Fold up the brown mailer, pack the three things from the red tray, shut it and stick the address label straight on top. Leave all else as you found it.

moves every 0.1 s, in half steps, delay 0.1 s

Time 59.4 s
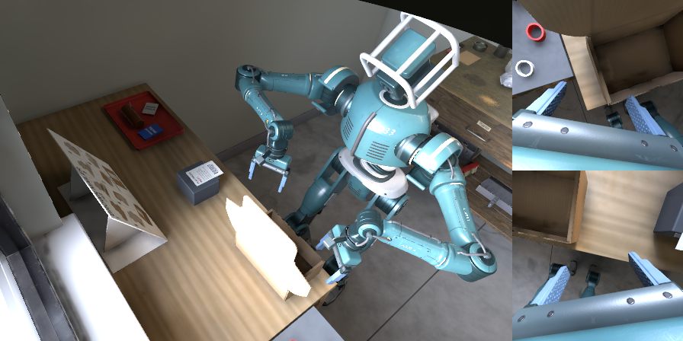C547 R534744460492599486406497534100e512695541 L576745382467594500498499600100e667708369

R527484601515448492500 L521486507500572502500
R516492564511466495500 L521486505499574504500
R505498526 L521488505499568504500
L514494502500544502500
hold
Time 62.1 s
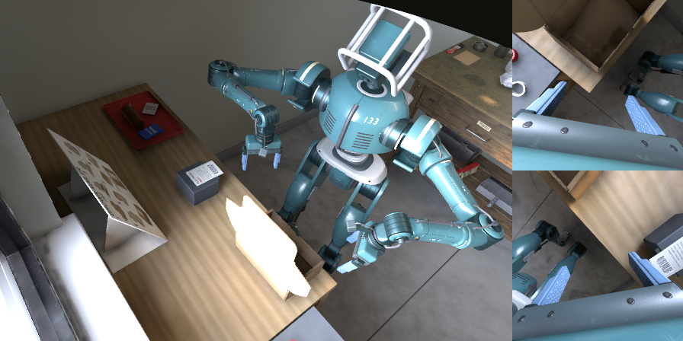C547 R525741467501600494403500477100e481695532 L593741390466593512534500594100e682708401

B507464552
B507466550
B506469545
B505472540
B504476534
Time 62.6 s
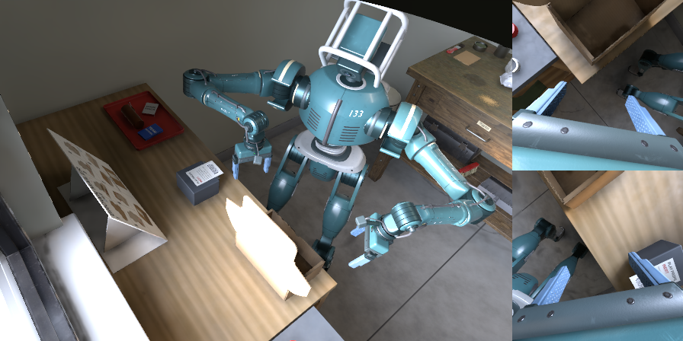C547 R518741459502600494408500460100e464695515 L599741395465593506517500598100e684708421

B503481528
B502487520
B501493511
hold
hold
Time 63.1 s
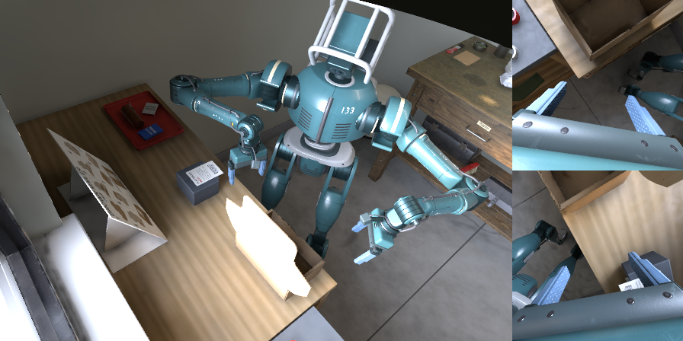C547 R516741456503600494411500454100e458695508 L601741397465593504511500599100e684708428

R441504526500506500476
R382506553502512500500
R356508573502516500500
R367508579502516500500
R382508586502516502500
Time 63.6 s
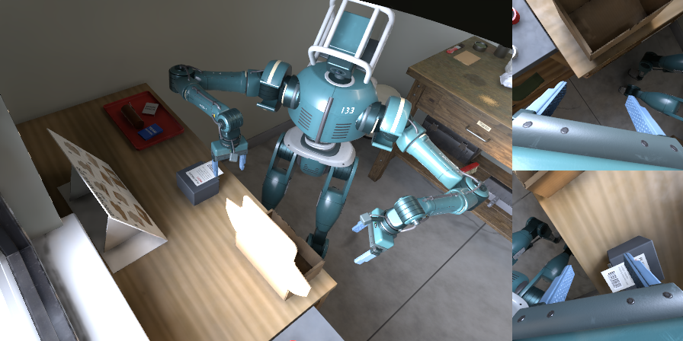C547 R491742470503600495407501464076e455697538 L601741397464593504511500599100e684708428

R392508598502516502500
R403508611502516502500
R414508620502516502500e556500638
R425508626502516502500e571504630
R432508630502516502500e580506619
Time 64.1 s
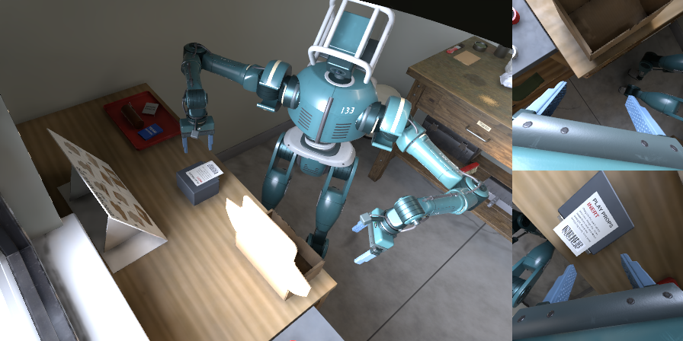C547 R468744495501600496403500476076e468698576 L601741397464593504511500599100e684708428

R437508635502516500500e590506605
R437508635502514500500e590502589
R432508632504514501500e579500569
R425508624504516501500e564504546
R414508616504516501500e542502529
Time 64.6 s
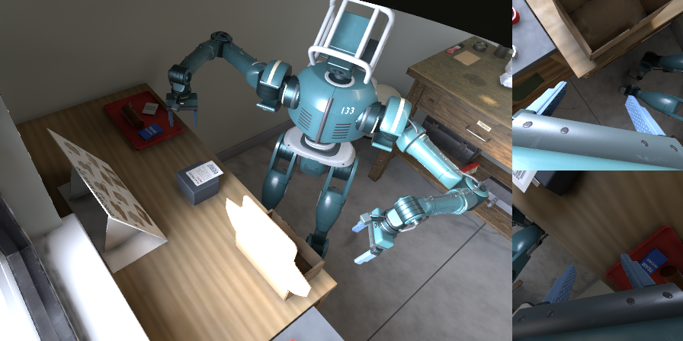C547 R451746530501600497401501489076e489699597 L601741397464593504511500599100e684708428

R407508611502516502500e520498512
R403508607502516502500e504494503
R403508607502516502500e491500493
R402510605504516501500
R406518605504514501500
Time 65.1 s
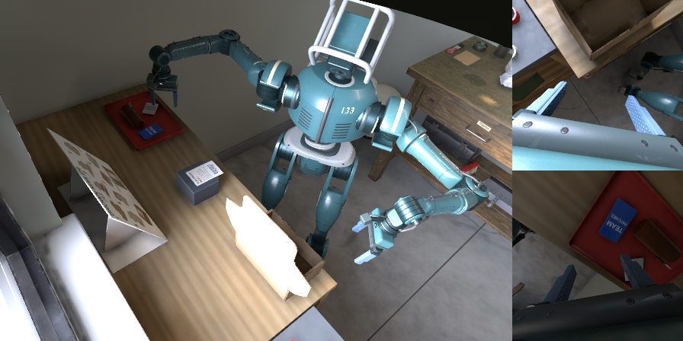C547 R427749559501600498400501504076e491698598 L601741397464593504511500599100e684708428

R416540601502510502500
R431558589
R456544554
R480518519502500502500
hold
